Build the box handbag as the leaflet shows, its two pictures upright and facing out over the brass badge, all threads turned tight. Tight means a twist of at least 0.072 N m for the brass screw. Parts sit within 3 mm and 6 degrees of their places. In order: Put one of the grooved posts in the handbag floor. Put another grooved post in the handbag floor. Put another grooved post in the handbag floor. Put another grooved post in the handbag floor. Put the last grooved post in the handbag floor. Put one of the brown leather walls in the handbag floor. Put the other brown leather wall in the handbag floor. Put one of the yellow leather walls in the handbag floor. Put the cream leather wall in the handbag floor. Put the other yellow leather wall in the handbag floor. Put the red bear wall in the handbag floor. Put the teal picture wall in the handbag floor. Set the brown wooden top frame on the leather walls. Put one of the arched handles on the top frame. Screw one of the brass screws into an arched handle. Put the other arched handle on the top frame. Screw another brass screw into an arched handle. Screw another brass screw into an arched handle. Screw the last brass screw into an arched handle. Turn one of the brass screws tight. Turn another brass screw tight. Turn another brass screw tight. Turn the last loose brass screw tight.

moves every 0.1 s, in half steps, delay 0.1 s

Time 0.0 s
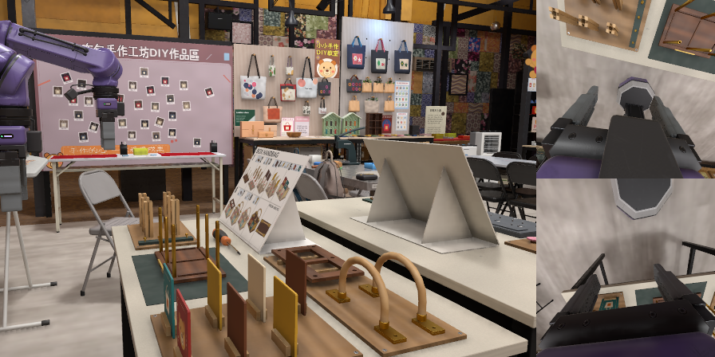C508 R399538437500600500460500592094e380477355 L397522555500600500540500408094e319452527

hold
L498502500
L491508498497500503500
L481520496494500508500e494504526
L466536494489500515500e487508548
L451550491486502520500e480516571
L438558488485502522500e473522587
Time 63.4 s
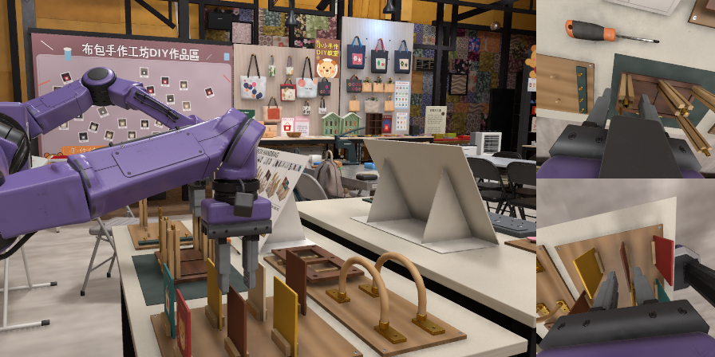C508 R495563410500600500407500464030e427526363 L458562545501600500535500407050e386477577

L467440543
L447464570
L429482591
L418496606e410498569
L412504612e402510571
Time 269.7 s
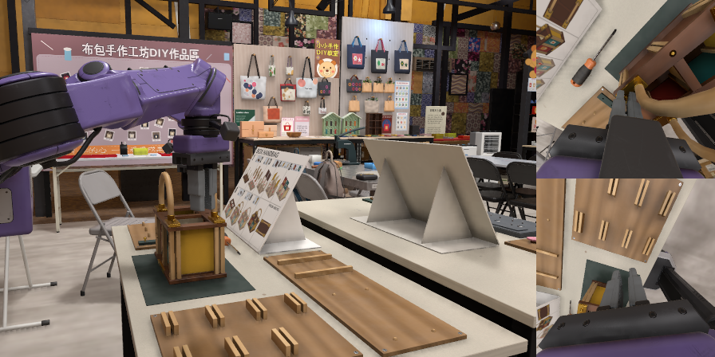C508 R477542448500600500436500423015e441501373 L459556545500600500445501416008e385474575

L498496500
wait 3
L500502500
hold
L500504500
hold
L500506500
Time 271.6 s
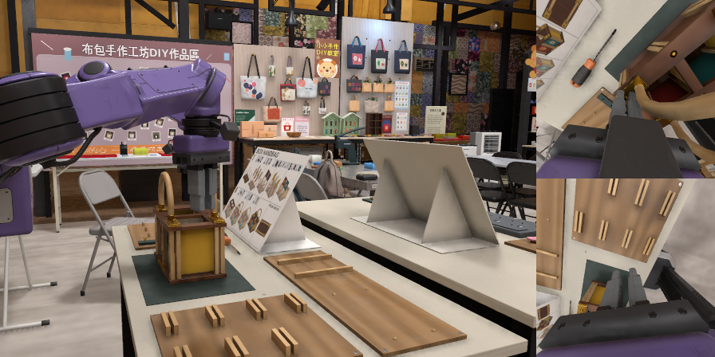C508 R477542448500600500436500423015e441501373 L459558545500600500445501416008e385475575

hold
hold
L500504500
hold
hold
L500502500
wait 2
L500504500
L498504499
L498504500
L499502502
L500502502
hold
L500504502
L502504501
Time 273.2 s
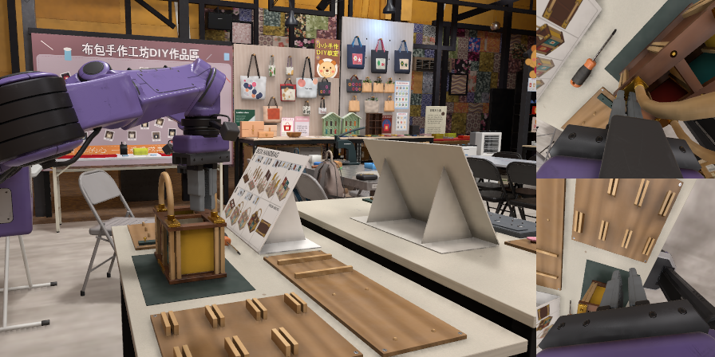C508 R477541448500600500436500423015e441501373 L459558545500600500445500416008e385475575

L502504500
L504504499
L501502498
hold
L501504498
L499504496
hold
L497502497
L498502499
L496502499
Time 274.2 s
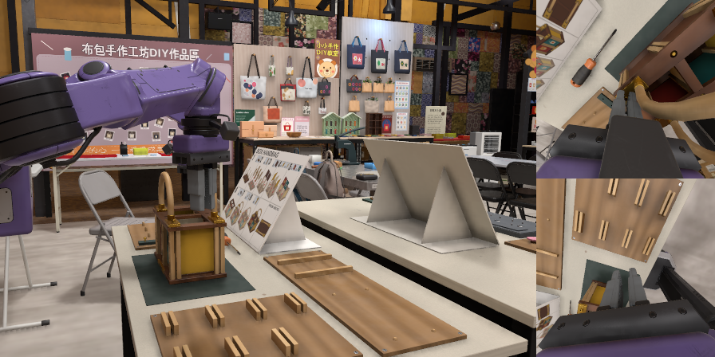C508 R477542448500600500436500423015e441501373 L459558545500600501445501416008e385474575

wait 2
L494504501
L497504503
hold
L497502505
L499502504
L499504504
L501504506
hold
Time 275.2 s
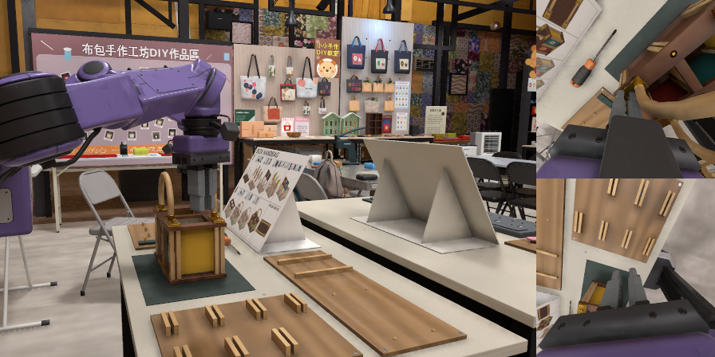C508 R477542448500600500436500423015e441501373 L459558545501600500445501416008e385475575

L503504505
L505504503
hold
L507504502
hold
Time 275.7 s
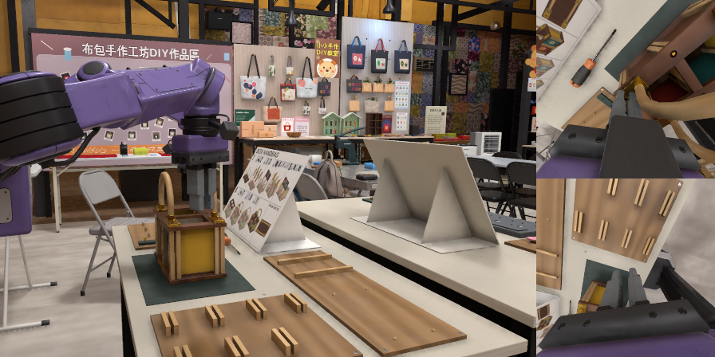C508 R476541448501600500436500423015e441501373 L459558545500600500445500416008e385475575

L506504499
hold
L503502497
L501502498
hold
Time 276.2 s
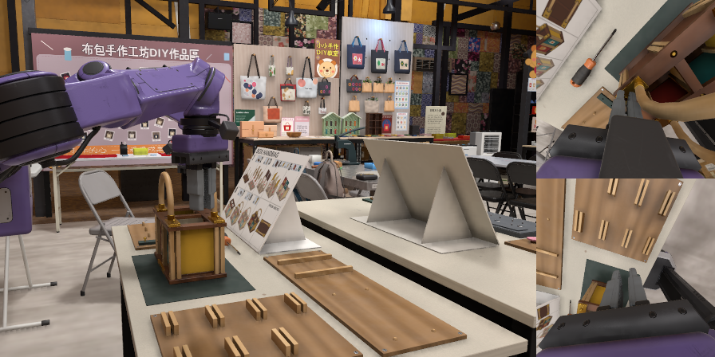C508 R476541448501600500437500423015e441501373 L459558545500600501445500416008e385475574

L500504498
L498502499
L496502501
hold
L496504501
L497504503
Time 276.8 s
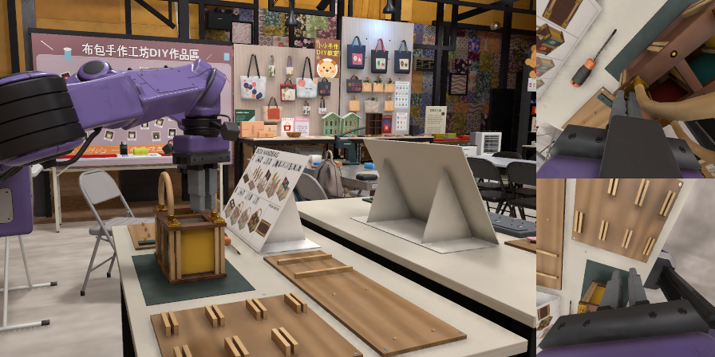C508 R477542448500600500436500423015e441501373 L459558545500600501445501416008e385474575

L496502501
L496502499
L494504499
hold
L490504500
hold
L494502499
L498504500
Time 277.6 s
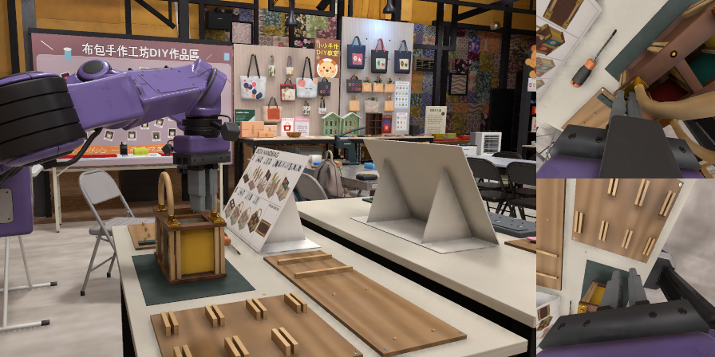C508 R477542448500600500436500423015e441501373 L459558545501600500445501416008e384474575

hold
L498502500500500500500
L500500500
L500496502
L502496501
L502498501
L502500501
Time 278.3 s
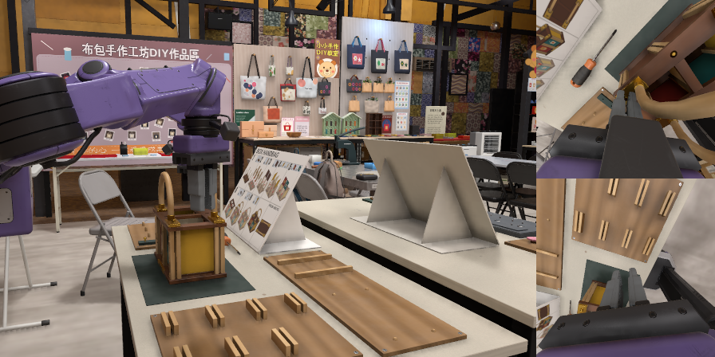C508 R477542448500600500436500423015e441501373 L459558545501600500445501416008e385474574

L502502501
L502504501
L502506501
L502508501
L502506501
L500506502
L500504502
L499504504
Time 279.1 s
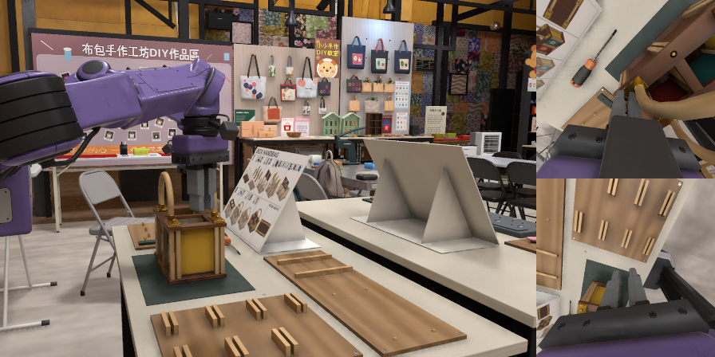C508 R477542448500600500436500423015e441501373 L459558545501600500445501416008e385474574

hold
L497504505
L498502507
L496504509
L495504512
L495504514
L497504511
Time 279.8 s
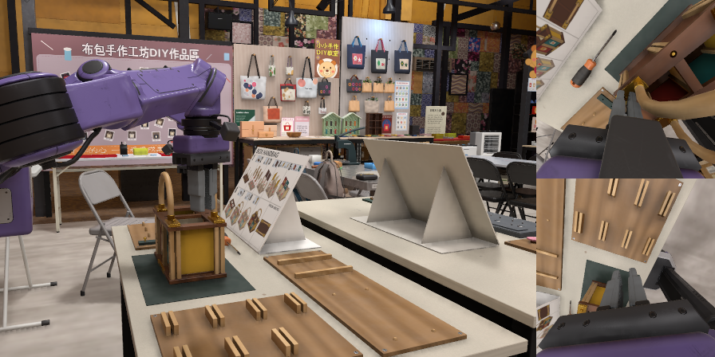C508 R477542447500600500436500423015e441501373 L459558545502600500445501416008e384474575

L498504509
L501504504
L500504502
L502504500
L504504499
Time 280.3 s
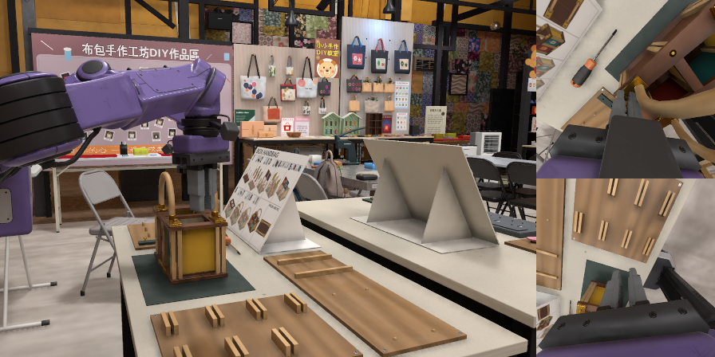C508 R477542448500600500436500423015e441501373 L459558546501600500445501416008e384474575

L503504497
hold
L501502496
hold
hold
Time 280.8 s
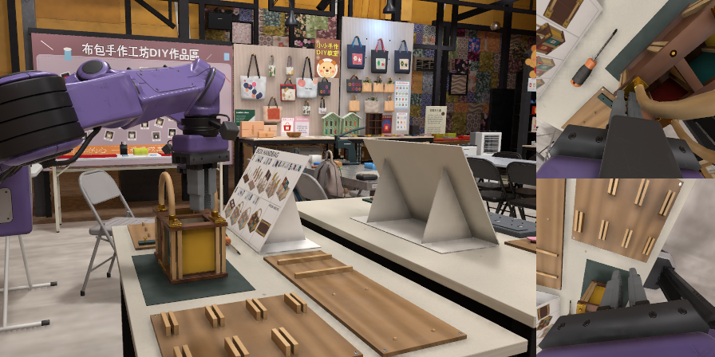C508 R477541448500600500437500423015e441501374 L459558546501600501445501416008e385474574

L501504498
L504502499
hold
L504502501
L506502501
L509504502
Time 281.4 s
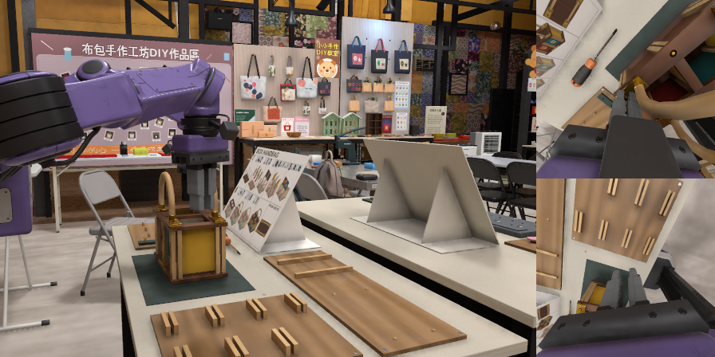C508 R477541448501600500436500423015e441501373 L459558546501600501445501416008e385474574

L511502503
L509502504
L505502503500500500500
L500500502
L499498502
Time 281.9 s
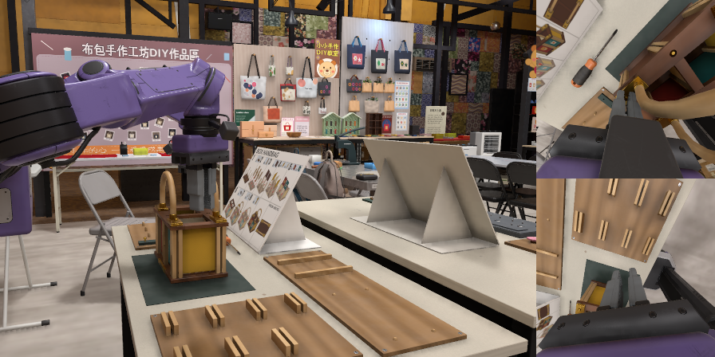C508 R477541448500600500436500423015e441501373 L459558546500600500445500416008e385474574

L497496503
L499498502
L499500502
L499502502
L499504502
L499506502
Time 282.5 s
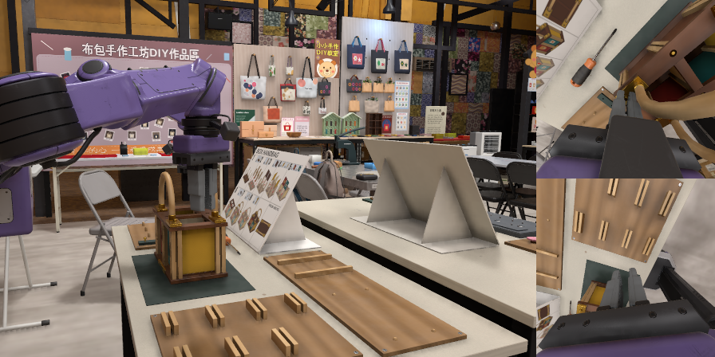C508 R477542448500600500436500423015e441501373 L459558546500600500445500416008e385474574

hold
hold
L499504502
L500504502
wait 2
L502502501
hold
L504504501
L506504499
L508502498
L510502498
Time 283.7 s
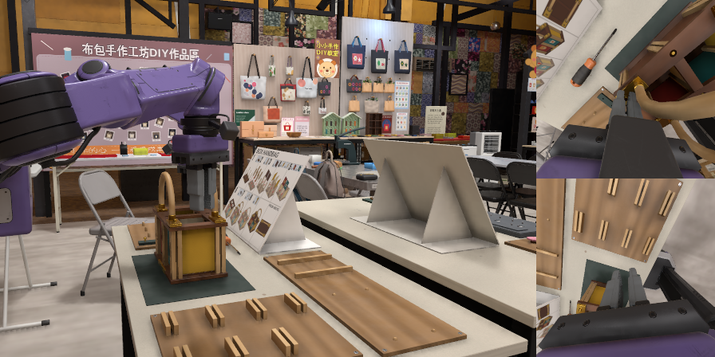C508 R476541448501600500436500423015e441501373 L459558546500600500445500416008e385474574

L511502495
L509504494
hold
L502502493
L499502496
L497502497
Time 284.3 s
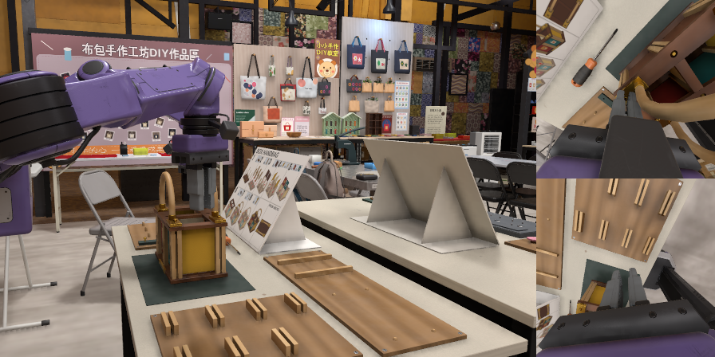C508 R476541448501600500437500423015e441501373 L459558546500600501445501416008e386474573

L496502499
L496502501
hold
L497502503
hold
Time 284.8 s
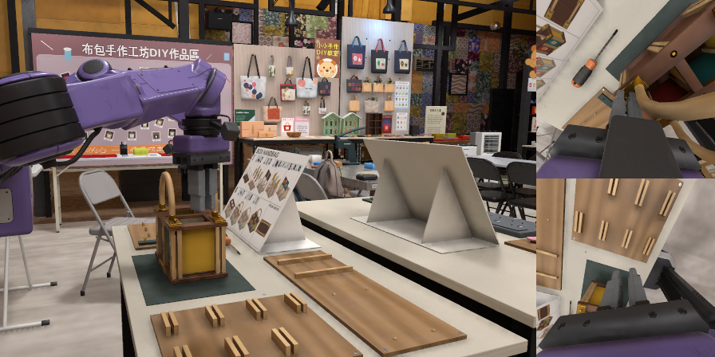C508 R477542448500600500436500423015e441501373 L459558546501600500445501416008e385474574

L499504504
hold
L498502500
hold
L498504499
hold
